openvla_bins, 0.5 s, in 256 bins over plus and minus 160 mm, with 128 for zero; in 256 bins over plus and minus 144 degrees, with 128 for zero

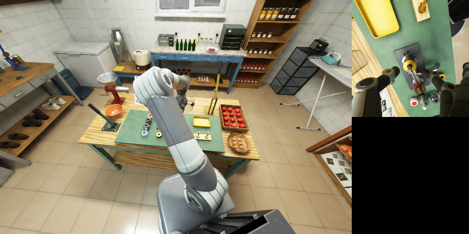R 33 -23 936, -2 68 73, -46 64 -61, 54, tips 0 -40 176, 30 124 157, 0 38 178, -30 124 158. Base. Head -19 49. Camera 897, 0 -66 -75

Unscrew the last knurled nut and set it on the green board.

128 146 149 128 128 128 91 128 128 128 128 128 128 128 128 128 128 128 128 128 128 128 128 128
